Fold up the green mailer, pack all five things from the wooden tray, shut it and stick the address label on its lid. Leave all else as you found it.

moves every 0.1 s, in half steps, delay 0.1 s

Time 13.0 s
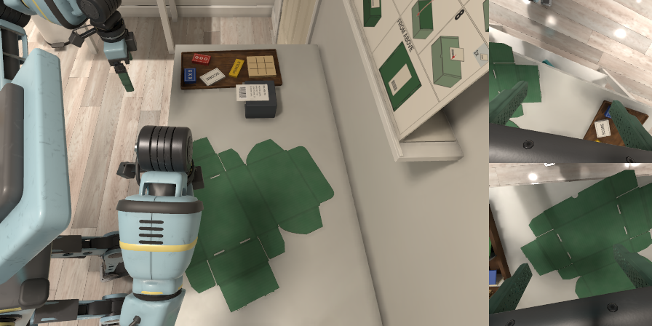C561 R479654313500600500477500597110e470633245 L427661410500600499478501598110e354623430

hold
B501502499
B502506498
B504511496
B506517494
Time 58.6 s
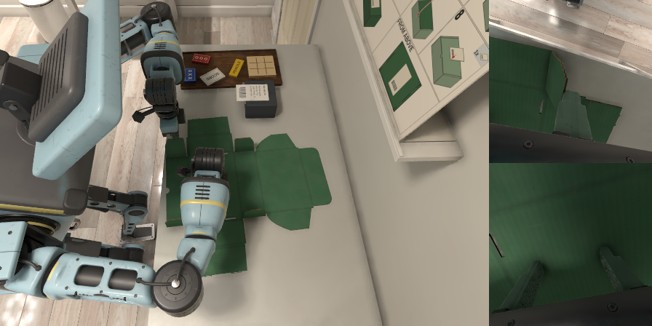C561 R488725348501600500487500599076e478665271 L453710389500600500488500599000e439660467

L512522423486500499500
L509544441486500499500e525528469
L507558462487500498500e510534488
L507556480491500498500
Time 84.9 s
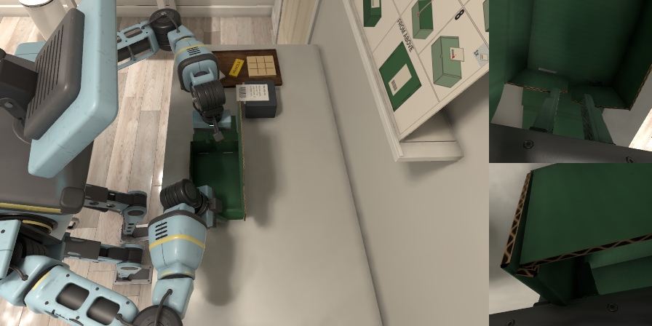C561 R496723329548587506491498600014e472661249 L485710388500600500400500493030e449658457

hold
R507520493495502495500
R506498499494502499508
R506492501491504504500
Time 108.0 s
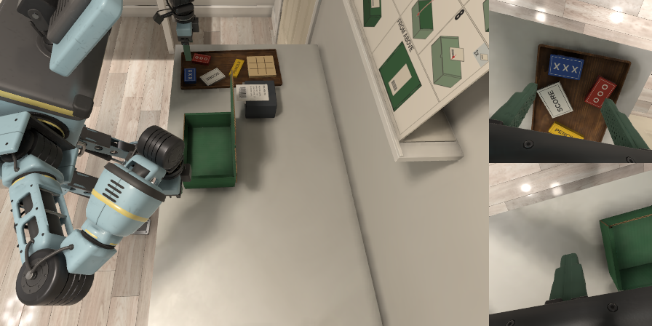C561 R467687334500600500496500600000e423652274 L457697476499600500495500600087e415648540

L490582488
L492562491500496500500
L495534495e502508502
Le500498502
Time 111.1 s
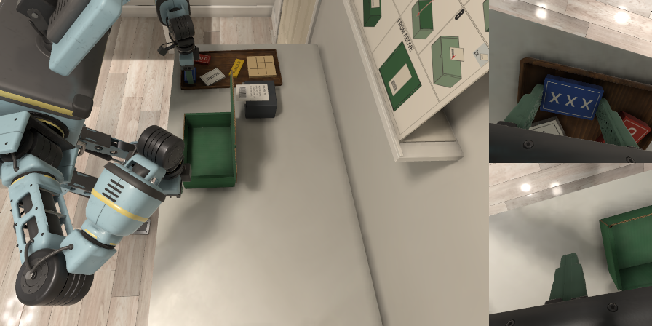C561 R467687334500600500496500600000e423652274 L455724473501600500491500600069e416660541

L500484498
L499468496e502480498
L499454496
L499450496
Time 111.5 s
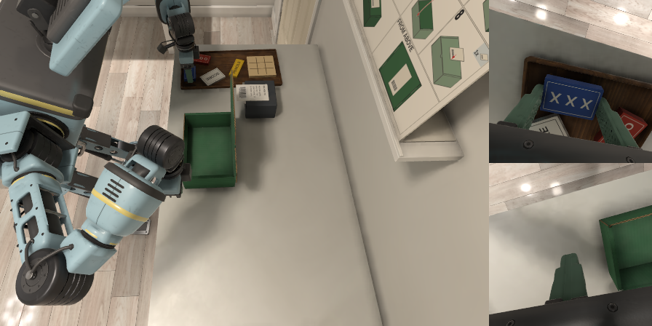C561 R467687334500600500496500600000e423652274 L455721473500600500491500600069e417658540

L500466498
hold
hold
hold
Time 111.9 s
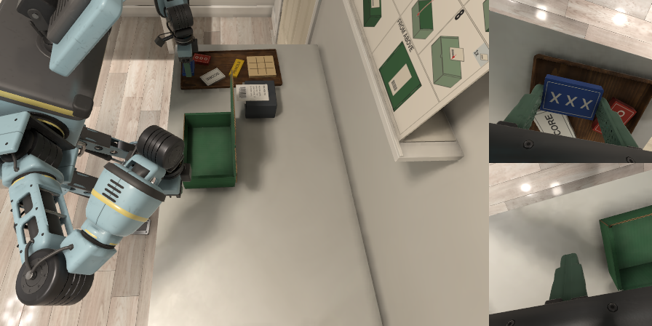C561 R467687334500600500496500600000e423652274 L455714473500600500491500600069e416655540

L504490469
L506480436
L510472411e569472443
L510468401
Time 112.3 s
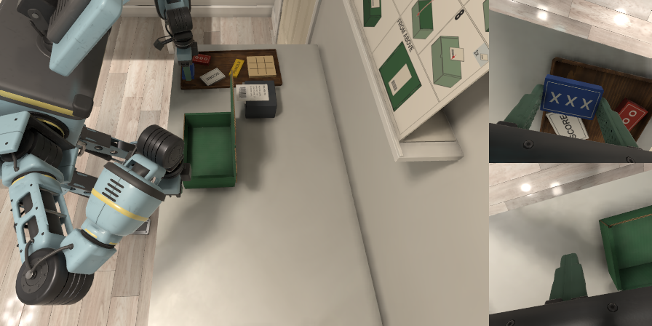C561 R467687334500600500496500600000e423652274 L455711464500600500491500600069e422654536

L509466397
L509466397
L511470396e559470412
L513472396
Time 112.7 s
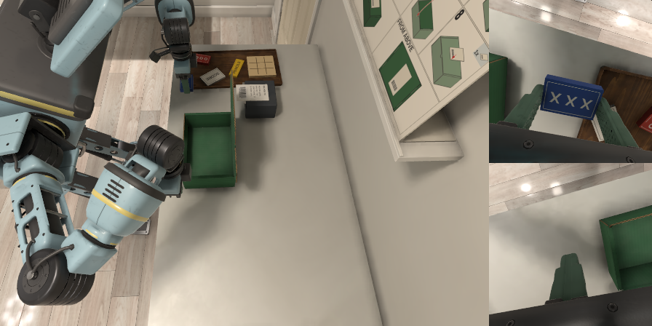C561 R467687334500600500496500600000e423653274 L457704442499600500491500600069e437648519

L521480396
L530490397
L538496399
L542500399e528500401
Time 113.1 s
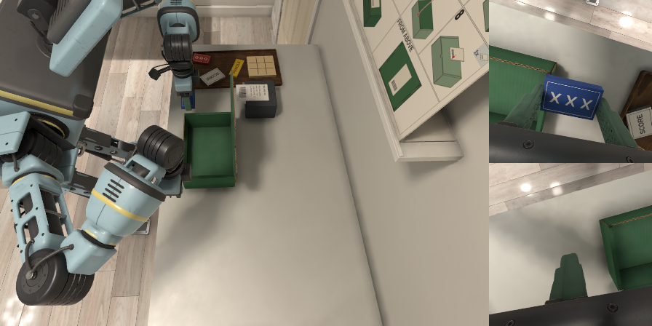C561 R467687334500600500496500600000e423652274 L462700419499600501491499600069e448644498

L545502400e520498401
L545502400
L543500401
L543500401499502496500
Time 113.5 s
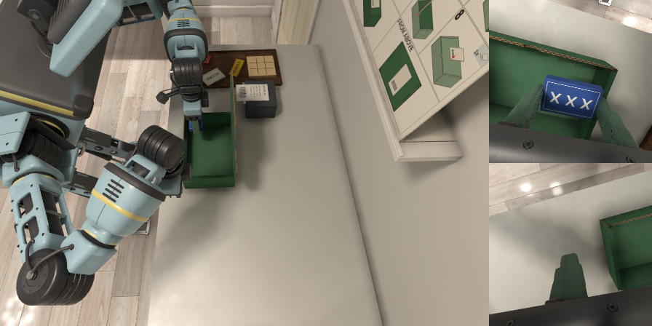C561 R467687334500600500496500600000e423653274 L471700397499600501491499600069e453644475

L543506405
L534508431
L517506470
hold
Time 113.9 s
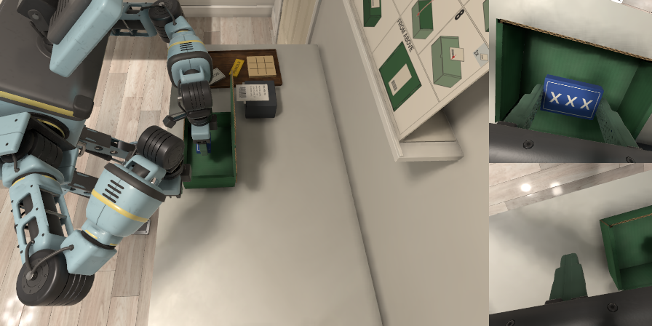C561 R467687333500600500496500600000e423652274 L478701379500600501492499600069e451647453

hold
hold
hold
hold
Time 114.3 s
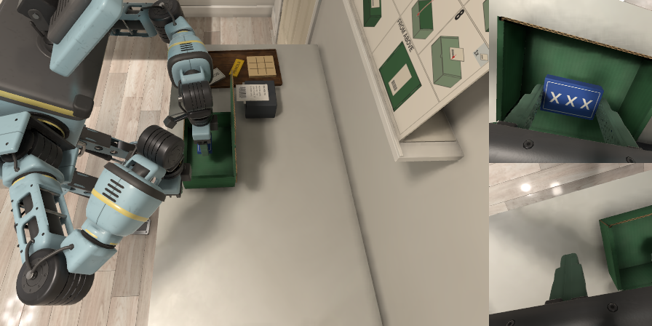C561 R467687334500600500496500600000e423652274 L478702380501600500492500600069e451647453

L500500500
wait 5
L502524500
L506550499
L508570499500500502500
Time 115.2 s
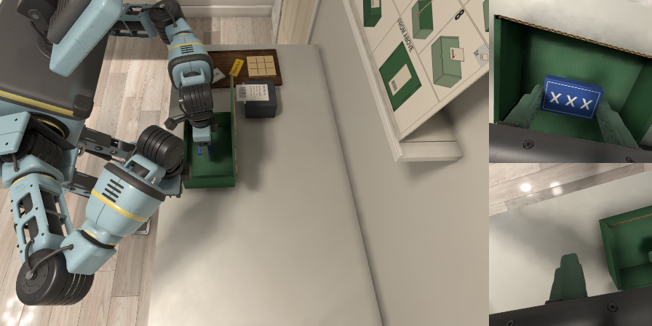C561 R467687334500600500496500600000e423652274 L478705379501600500492500600069e452648453

L508576501
L506566499
L504550499
L502536500
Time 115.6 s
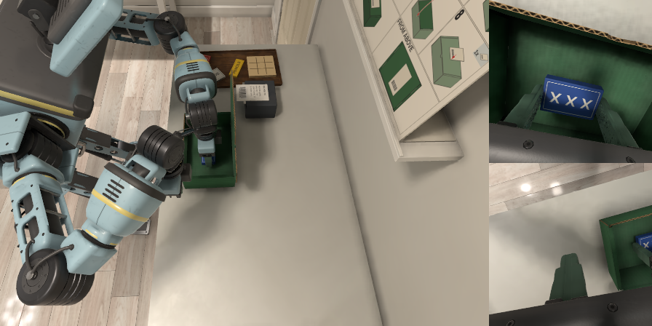C561 R467687334500600500496500600000e423653274 L480720379500600500492500600069e452657452

L500528500500500500510
L500516500500500500509
L500506500
hold
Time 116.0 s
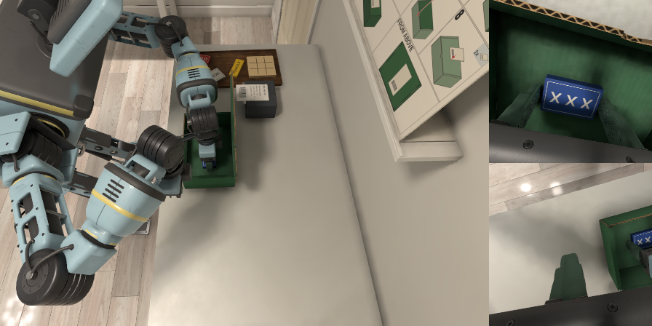C561 R467687334500600500496500600000e423653274 L480725379500600500492500600078e453660451

L500494500
L500468500
L500438500
L498414502
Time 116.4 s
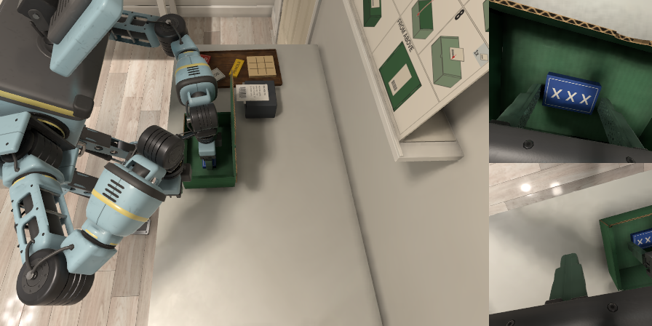C561 R467687334500600500496500600000e423653274 L480720379500600500492500600078e452659451

Re500500500 L496408513500500500483e497444515
L492424542500502500500e499448551
L483450572500506500500
L479476593500508502500
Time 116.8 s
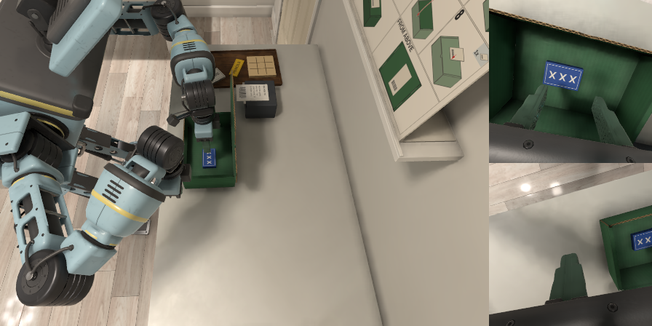C561 R467687334500600500496500600000e423653274 L478703385500600500493500600061e452648456

L478490600500510502500
L476498602500510502500
L476500602500508500500
L476500602500508500500
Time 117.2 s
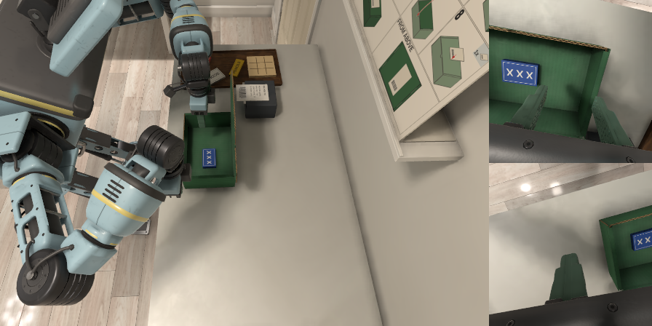C561 R467687334500600500496500600000e423653274 L474701407500600500500500600061e453645479

L476500602500510502500e474500598
L479504604500508502500e467500596
L481508605500508502500e461504595
L484514603500508502500
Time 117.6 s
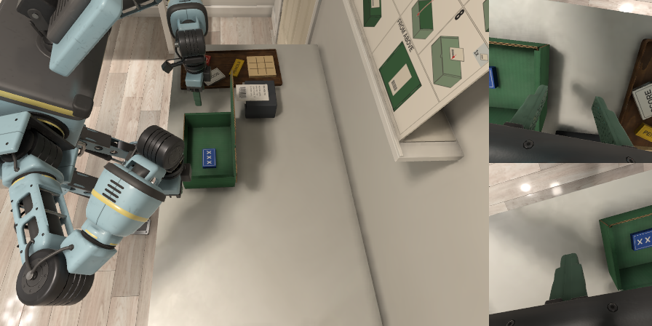C561 R467687334500600500496500600000e423653274 L470701429500600500506500600061e447645501

L488518602502506502500
L490520601502506500500
L491520603500506500500
L491520603500504502500e437516575
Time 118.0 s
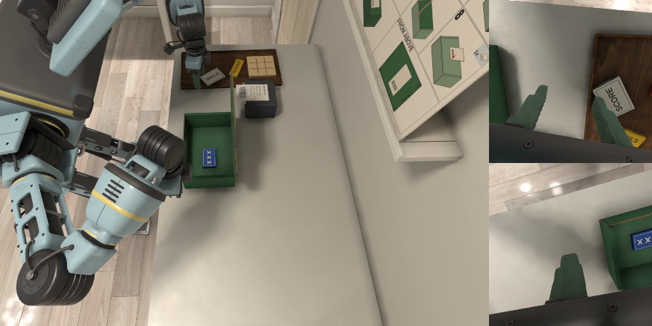C561 R467687334500600500496500600000e423653274 L468704451500600500511500599061e437649520

L488520602502504502500e435514567
L488520602502506500500e434516559
L490520601500506500500e431520556
L490520601500506500500e428518550
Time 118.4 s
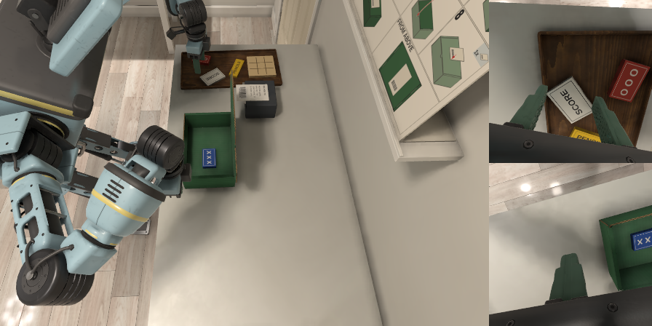C561 R467687334500600500496500600000e423653274 L466709473500600500515500599061e423653535

L490518599502506500500e431514543
L493514585
L496512564500502500500
L496508535
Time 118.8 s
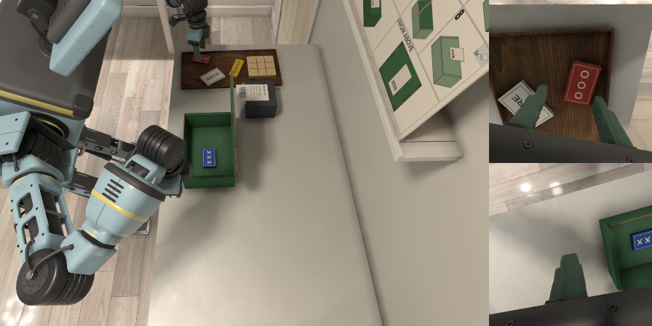C561 R467687334500600500496500600000e423653274 L464712493500600500518500598061e408656545

hold
hold
hold
hold
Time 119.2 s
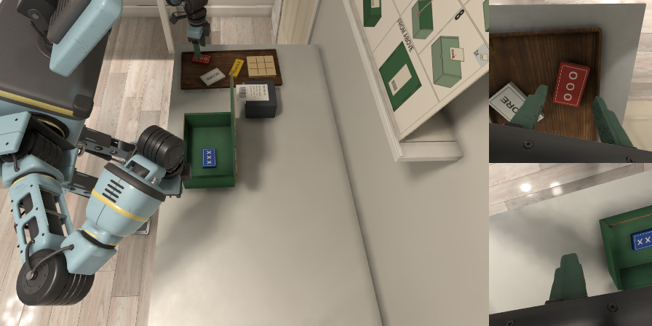C561 R467687334500600500496500600000e423653274 L464713496500600500519500598061e405657547

L500518498500500500503
L500536498
L500550498
L502548498
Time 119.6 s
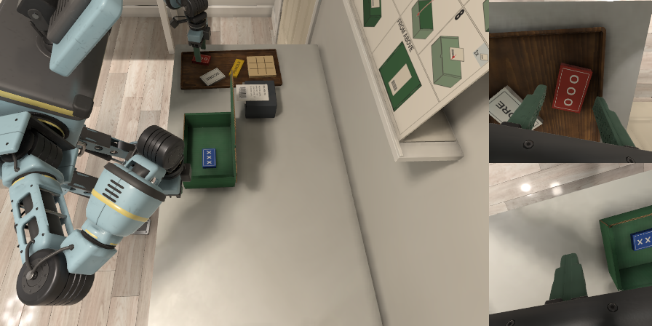C561 R467687334500600500496500600000e423653274 L464718496500600500519500598064e405659547

L500534500
L500516500
hold
hold
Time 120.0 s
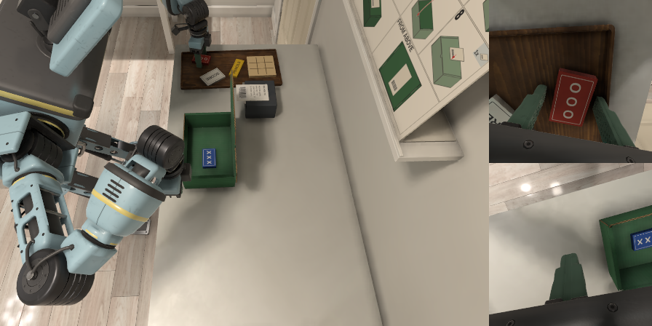C561 R467687334500600500496500600000e423653274 L464724495500600500519500598064e406661546

L500500500500498500473
hold
hold
hold
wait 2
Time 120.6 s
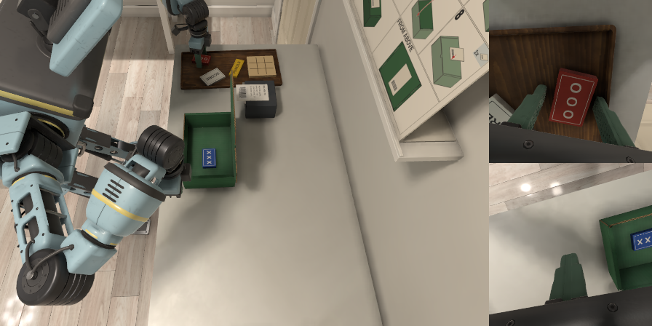C561 R467687334500600500496500600000e423653274 L464724495500600500518500598064e406661546

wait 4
L500500500500500500490
hold
L500498500
L500484500
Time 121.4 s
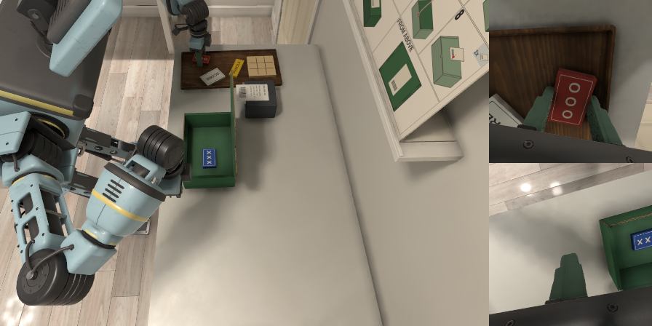C561 R467687334500600500496500600000e423653274 L464724495500600500518500598044e406661546

L500466502
L500454502
L500450500
L500468500e500482500
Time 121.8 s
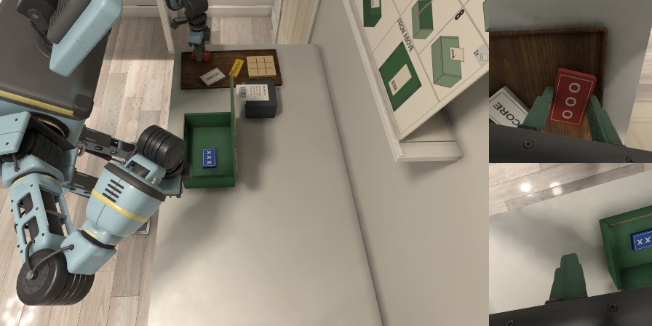C561 R467687334500600500496500600000e423653274 L464717496500600500518500598044e405660547

L500488500
hold
hold
L502494469
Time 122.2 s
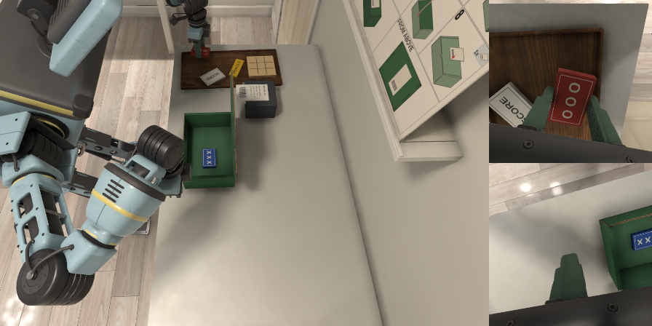C561 R467687334500600500496500600000e423653274 L464714496500600500518500598044e405657547

L506486436500496500500
L510482413502494500500
L510480402500494500500
L510478399498494500500e574480450
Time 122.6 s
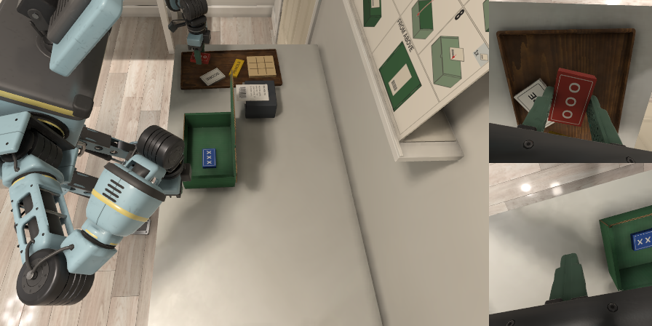C561 R467687334500600500496500600000e423653274 L465711481500600501515499599044e414656542

L509478397498494500500e571476442
L509478397500492500500e570474436
L509480397500492500500
L511478396500494500500
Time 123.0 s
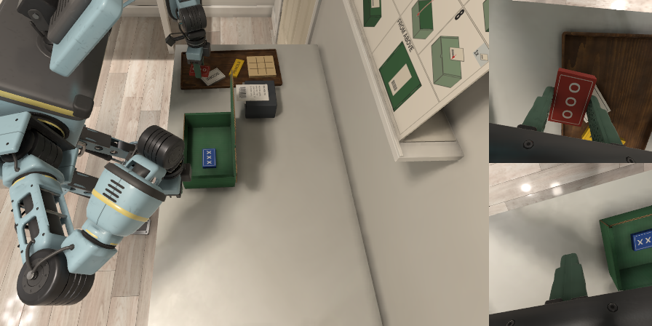C561 R467687334500600500496500600000e423653274 L467706459499600501510499600044e429651530

L509478397498494500500
L512480398498492500500
L514482398500492498500e547478414
L518488397500492498500e542478409
